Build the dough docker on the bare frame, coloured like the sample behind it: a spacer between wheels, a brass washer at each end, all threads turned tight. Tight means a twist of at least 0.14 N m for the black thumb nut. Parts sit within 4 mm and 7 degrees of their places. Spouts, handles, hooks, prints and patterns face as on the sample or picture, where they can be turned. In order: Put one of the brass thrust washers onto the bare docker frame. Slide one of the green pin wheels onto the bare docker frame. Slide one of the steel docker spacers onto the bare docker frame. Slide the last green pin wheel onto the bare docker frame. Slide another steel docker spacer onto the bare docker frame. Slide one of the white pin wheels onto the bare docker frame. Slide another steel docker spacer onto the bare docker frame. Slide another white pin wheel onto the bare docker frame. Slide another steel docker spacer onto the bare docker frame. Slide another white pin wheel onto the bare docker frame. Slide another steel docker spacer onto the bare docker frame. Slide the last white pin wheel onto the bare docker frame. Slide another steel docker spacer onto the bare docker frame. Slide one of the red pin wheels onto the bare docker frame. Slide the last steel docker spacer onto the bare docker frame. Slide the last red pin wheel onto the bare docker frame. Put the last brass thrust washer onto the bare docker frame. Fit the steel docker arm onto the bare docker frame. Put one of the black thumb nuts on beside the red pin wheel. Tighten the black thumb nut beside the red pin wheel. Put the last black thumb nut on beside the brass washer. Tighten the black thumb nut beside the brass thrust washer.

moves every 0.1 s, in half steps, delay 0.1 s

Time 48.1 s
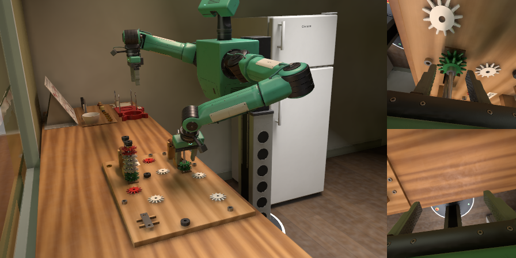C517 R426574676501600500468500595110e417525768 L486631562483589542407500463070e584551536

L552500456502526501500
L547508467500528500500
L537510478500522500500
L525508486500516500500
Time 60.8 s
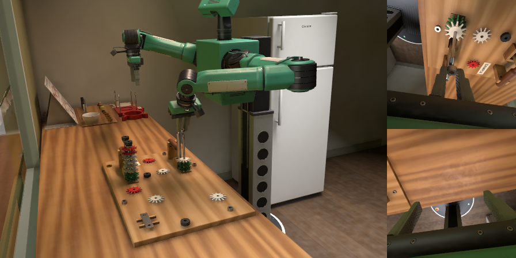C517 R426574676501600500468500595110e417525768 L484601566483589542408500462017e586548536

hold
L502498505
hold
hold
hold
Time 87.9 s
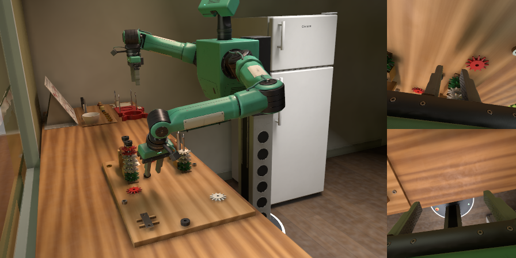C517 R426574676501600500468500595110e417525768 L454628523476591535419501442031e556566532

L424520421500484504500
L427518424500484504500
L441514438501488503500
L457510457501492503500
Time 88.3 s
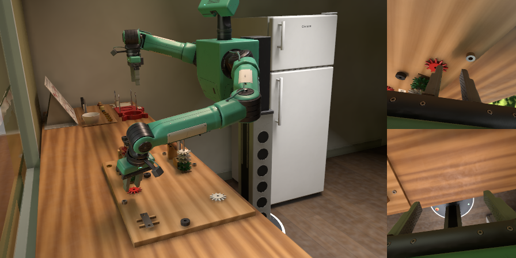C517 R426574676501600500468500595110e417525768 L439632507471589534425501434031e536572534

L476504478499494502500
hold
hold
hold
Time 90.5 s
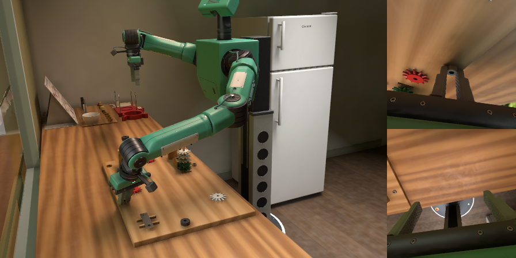C517 R425574676501600500468500595110e417525768 L437638505469589533427500432016e533574535

L546438563500510500500e573468484
L558440576500512500500e581464485
L560444582502514501500e577464489
L558446581502514501500
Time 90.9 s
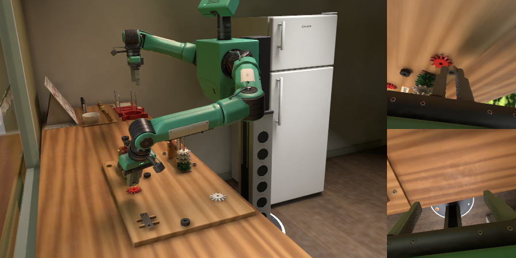C517 R426574676501600500468500595110e418525768 L446626517471589535422499437016e551567532

L558446581502514501500
L558446581501512498500
L560446582501512498500
L558444581500514500500
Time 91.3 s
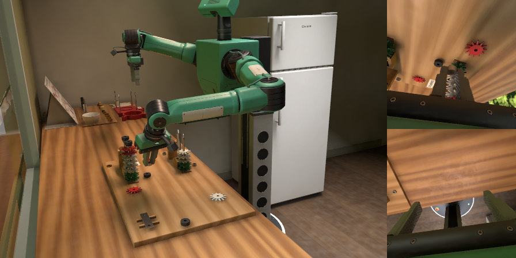C517 R426574676501600500468500595110e418525768 L458616533475589537417500444016e565560532

L558444581502514501500
L560446582503514499500
L560450582501514498500
L561458584500514500500
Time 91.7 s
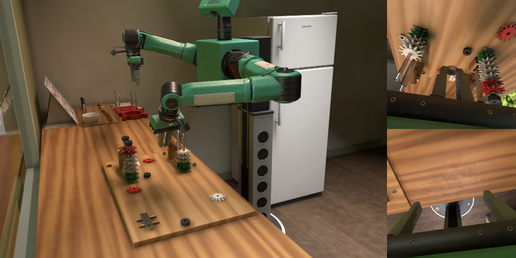C517 R426574676501600500468500595110e417525768 L471605550478589539412500453016e577554534

L560470584502512501500
L552484570503510499500
L538496551503508499500
L519500529500506500500
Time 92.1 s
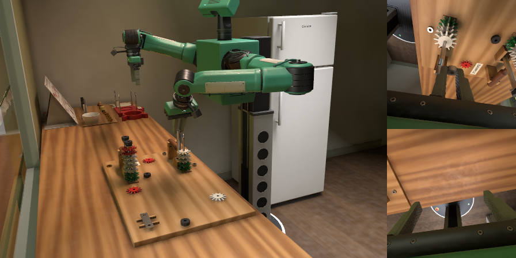C517 R426574677501600500468500595110e417525768 L483600565482589541408500460016e586549536

L506500511
hold
L501498503
L503498503
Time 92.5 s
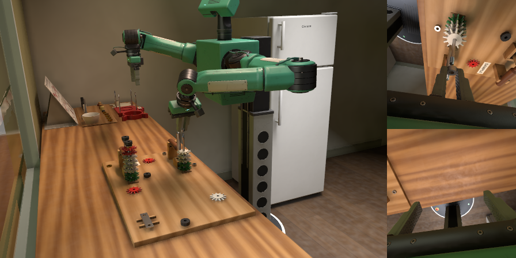C517 R426574676501600500468500595110e417525768 L484601567482589542408500461016e586549536

L504504501
L506510500
L504514500
L502518501
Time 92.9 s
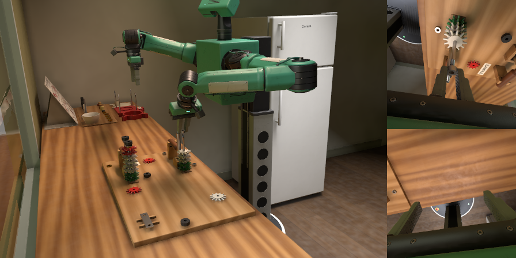C517 R426574676501600500468500595110e417525768 L485603566482589542408500461016e587549537

L501534503
L501552503
L501562503
L501562503
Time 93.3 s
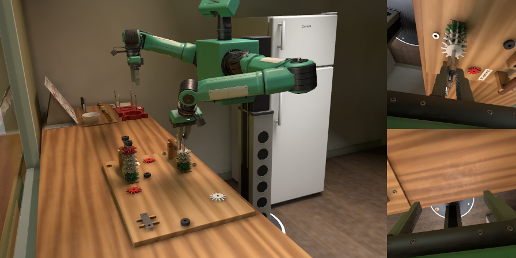C517 R426574676501600500468500595110e417525768 L484613566483589542408500461016e585549536

L501546503
L503530503500500500515
L503512503
hold
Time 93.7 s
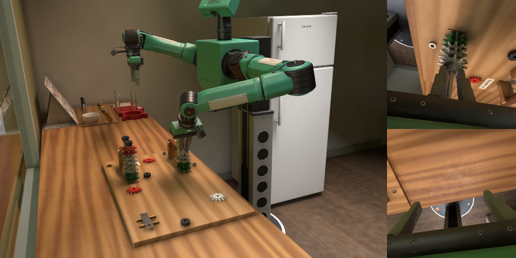C517 R426574676501600500468500595110e417525768 L485620566483589542408500462031e584550536

hold
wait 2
L509488482500500500539
L520482460
L534488436500502500500
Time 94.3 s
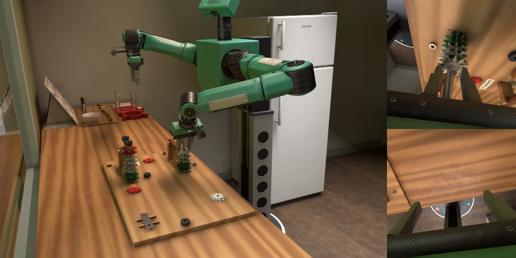C517 R426574676501600500468500595110e417525768 L485619564483589542408500462054e586549536

L544500421500506500500
L550512410500508500500
L550522410500510500500
L550530412500510500500
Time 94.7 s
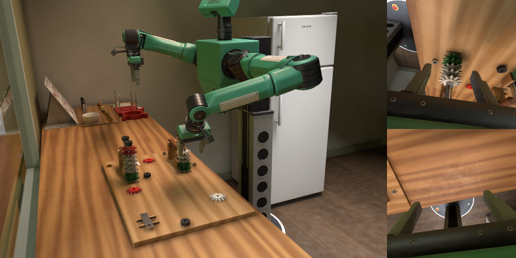C517 R426574676501600500468500595110e417525768 L494620546484589543406500465070e591545538

L551530413500510500500
L551528413500510500500
L551528413500510500500
L549530414500510500500
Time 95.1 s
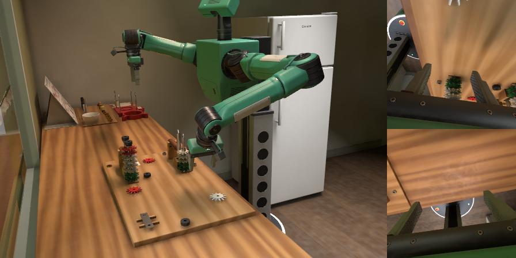C517 R426574676501600500468500595110e417525768 L504627527487589544404500472070e590546538

L548528416498510499500
L540522432498508499500
L529514453498506499500
L515506478
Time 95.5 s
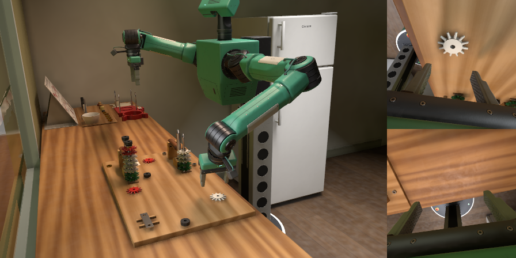C517 R426574676501600500468500595110e418525768 L513633510490589545402500479070e587548537

L507500494
hold
hold
L499510502
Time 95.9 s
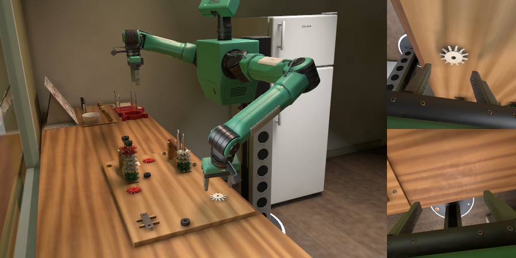C517 R426574676501600500468500595110e418525768 L514633508491589544402500480070e587549537

L499522502
L499528502
L501524503
L501520503
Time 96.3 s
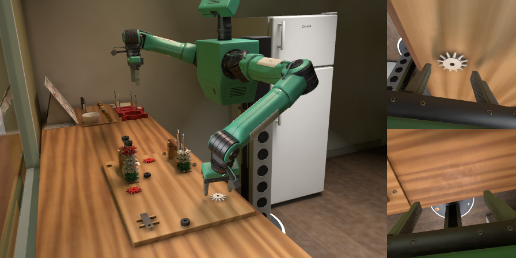C517 R426574676501600500468500595110e417525768 L514639508491589544402500480070e585550536

L501516503499500502500
L501510503
hold
hold
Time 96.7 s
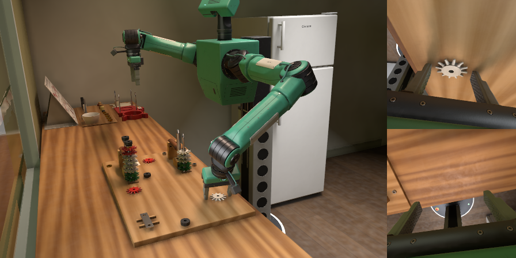C517 R426574676501600500468500595110e417525768 L514641508491589544402500480070e584551536

L501498503500500500460
L501498503500500500460
L501498503500500500460
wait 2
L501498503500500500460
L501498503500500500490
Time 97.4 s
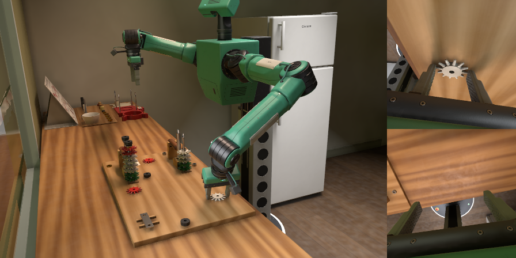C517 R426574676501600500468500595110e418525768 L514641508491589545402500480055e584551536

L501498503500500500490
L501498503500500500490
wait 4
L499474508
L493452517
L482434540498496499500
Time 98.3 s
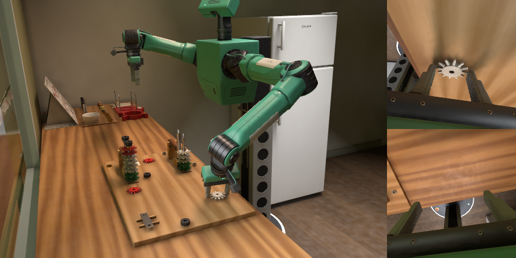C517 R426574676501600500468500595110e417525768 L513637509491589544402500480055e586549536

L468430565498494499500e528484511
L460428579500494500500e526488510
L460430581502492501500e520494508
L458430580502492501500e514488508
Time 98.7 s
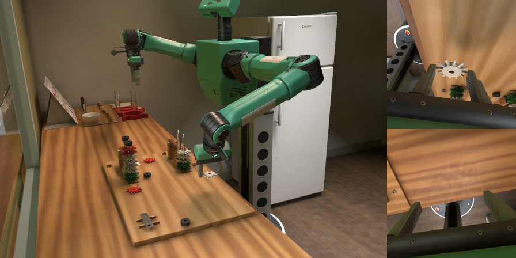C517 R426574676501600500468500595110e417525768 L506623524488589544403500475055e592546539

L458434580500492500500e509496504
L460434581500492500500e506500502
L458432580500492500500e500502500
L458438585500492500500
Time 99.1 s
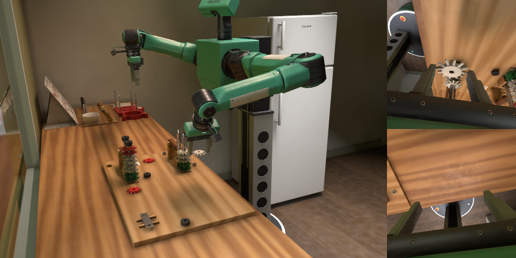C517 R426574676501600500468500595110e417525768 L497609541486589543405500469055e594545540

L457444588500492500500
L453456591502492501500
L454472589502492501500
L461490577500494500500
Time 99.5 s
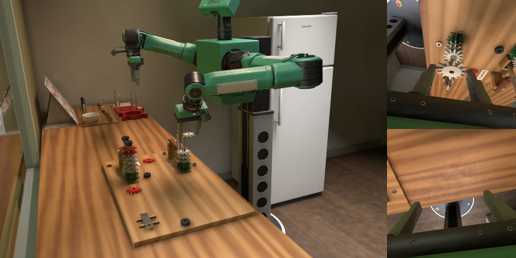C517 R426574676501600500468500595110e417525768 L488601559484589542407500463055e590547538

L472500556500494500500
L486502531
hold
hold
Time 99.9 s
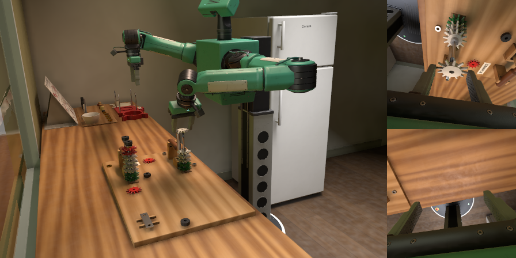C517 R426574676501600500468500595110e417525768 L484601567483589542408500461055e586549536

hold
L504506501
L504514501
L504522501
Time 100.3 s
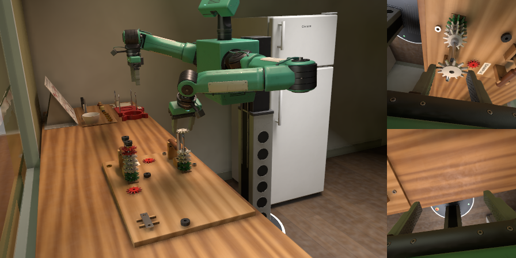C517 R426574676501600500468500595110e417525768 L484602566483589542408500461055e586549536

L501530503
L501550503
L501566503
L501560503
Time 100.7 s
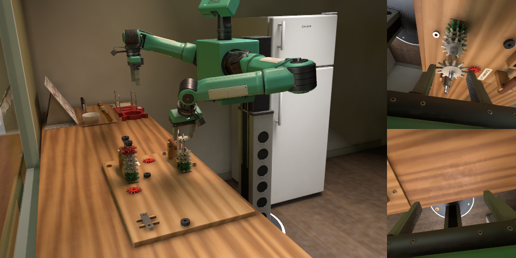C517 R426574676501600500468500595110e417525768 L484613566483589542408500461055e585549536

L501540503499500502515
L503518503
hold
hold
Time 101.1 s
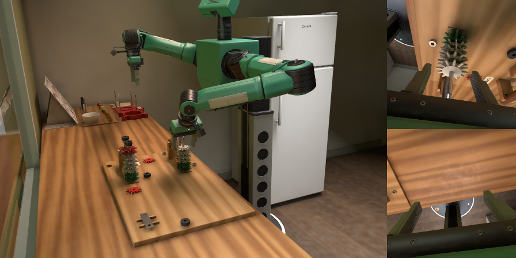C517 R426574676501600500468500595110e417525768 L484618566482589542408500461070e585550536

hold
hold
L509486478
L514478454500500500461
L502476423500502500500
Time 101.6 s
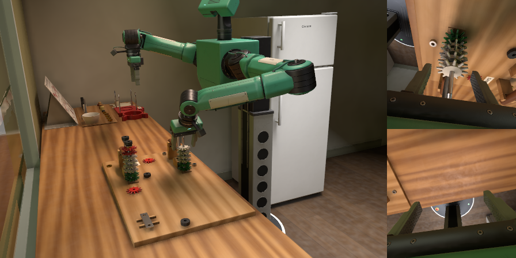C517 R425574676501600500468500595110e417525768 L485617563482589542408500461070e587549537

L484484414500508500500
L469492443500520500500
L463500485500532500500
L464502520500540500500
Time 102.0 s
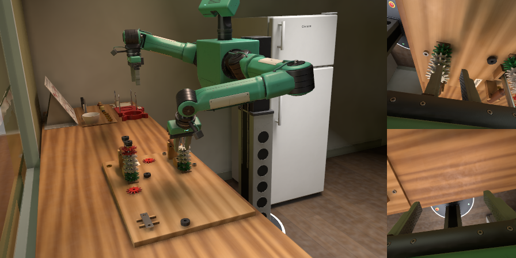C517 R426574676501600500468500595110e417525768 L481614549486589544405500470031e579554534

L471502536498540499500
L475502542498540499500
L476502544500540500500
L475502546502540501500e438524493
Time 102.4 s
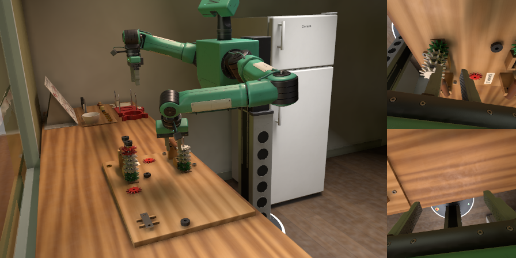C517 R426574676501600500468500595110e417525768 L475615556500589545400500499031e566560532

L477502547500540500500
L479502548500540500500
L478502550500540500500
L478502550500540500500
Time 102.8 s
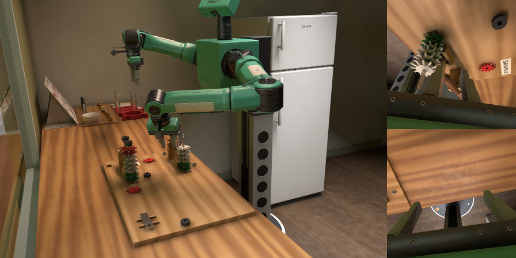C517 R426574676501600500468500595110e417525768 L470616566513589544404500528031e554565532

L478502550500540500500
L477502549500540500500
L477502547500540500500
L478504550500540500500
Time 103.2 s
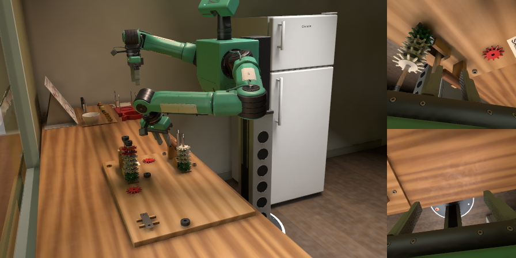C517 R426574676501600500468500595110e417525768 L465617575525589538416500554031e540570533

L480506552499540502500
L481508555502540501500e431516516
L482512557502540501500e428512519
L483518566500540500500e427514523
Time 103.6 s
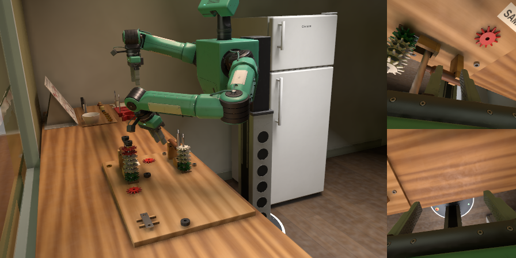C517 R426574676501600500468500595110e417525768 L461619586535589530435500576031e527573537

L488526575500540500500e426506525
L498540583500534500500e431510527
L507548586499526502500
L515548577499514502500
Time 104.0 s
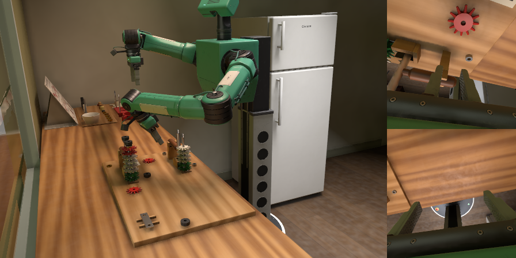C517 R426574677501600500468500595110e417525768 L459626602541589519457500590031e514576542

L517538556
L511520528500500500500
L505506509
hold
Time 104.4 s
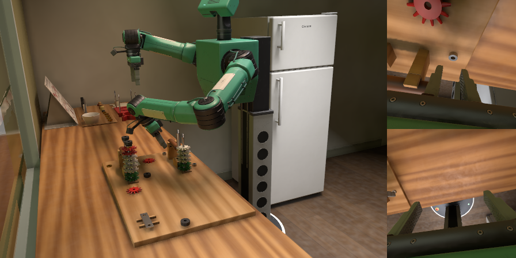C517 R426574677501600500468500595110e417525768 L462633611542589517461501592031e511580544

hold
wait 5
L502512501
L504524501
L504528501
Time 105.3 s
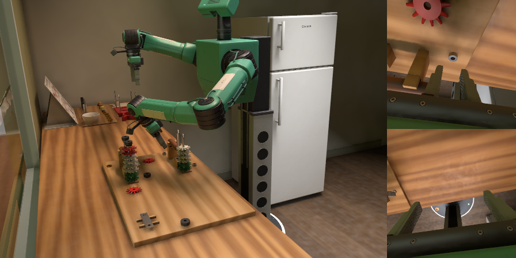C517 R426574677501600500468500595110e417525768 L462635611542589517461500592031e512581544

L502524501
L502524501
L503520503
L501512503
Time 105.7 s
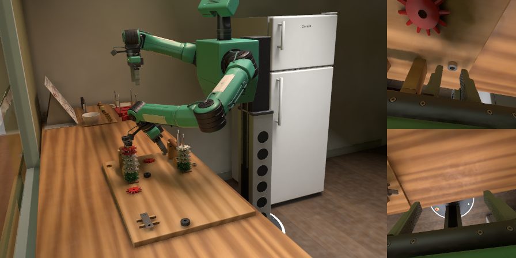C517 R426574677501600500468500595110e417525768 L462640611542589517461500592031e512583545

hold
hold
L502498501500500500469
hold
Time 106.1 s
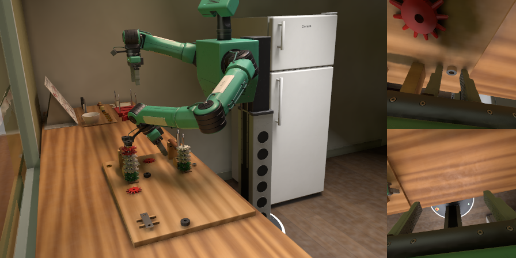C517 R426574677501600500468500595110e417525768 L462642611542589517461500592031e512583545

hold
hold
hold
hold
L495474496
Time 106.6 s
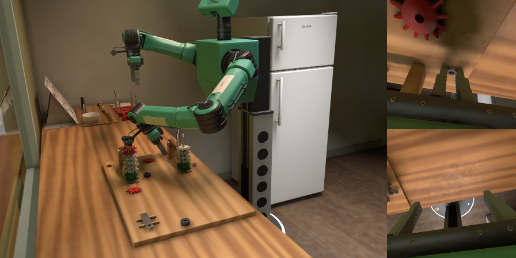C517 R426574677501600500468500595110e417525768 L462642611542589517461500592016e512583545

L490452487
L481444467500490500500
L480450451500478500500
L488456448500468500500
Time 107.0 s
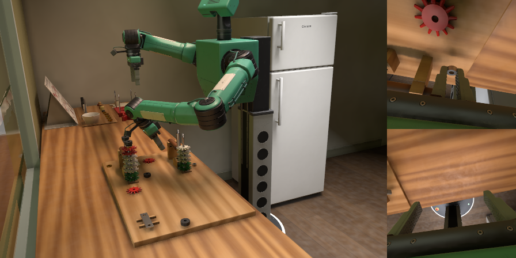C517 R426574677501600500468500595110e417525768 L458632605540589520454500589016e514578543

L503462458500464500500
L512464464500462500500
L514464469500460500500
L515464472500460500500
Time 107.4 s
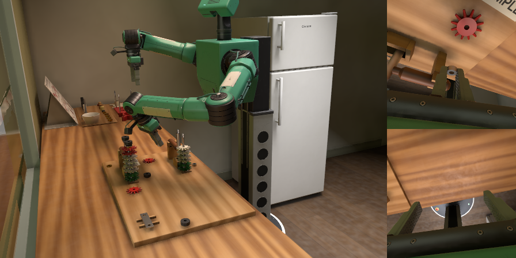C517 R426574676501600500468500595110e417525768 L459624596533589531432500573016e524574538

L515466472500462500500
L516468470500462500500
L515468472500460500500e551472486
L517466472498460499500
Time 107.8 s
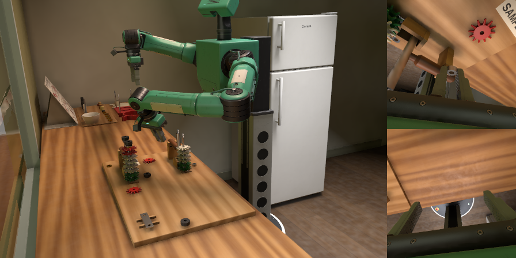C517 R426574676501600500468500595110e417525768 L462618590523589539414500551016e536569534

L517464472498460499500
L517466472500462500500
L520466471500462500500
L520466471500460500500
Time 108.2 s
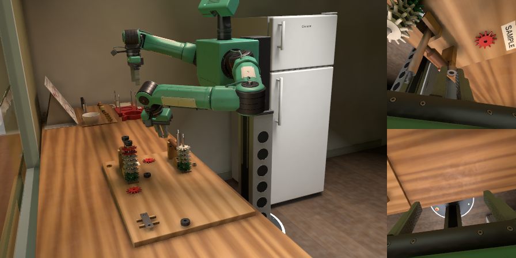C517 R426574676501600500468500595110e417525768 L465611583512589544403500525016e548564532

L522464472500460500500
L528462472500460500500
L535462471498462499500
L554464472498464499500
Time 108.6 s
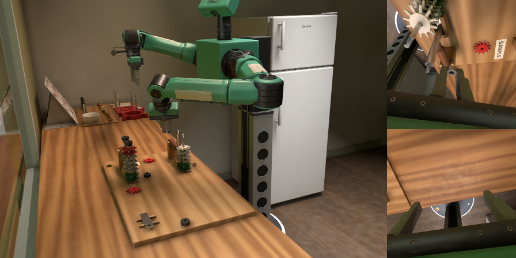C517 R426574676501600500468500595110e417525768 L471603577499589546400500496016e562558531

L569470473500466500500
L561484470500466500500
L543496467500466500500
L524504471500470500500
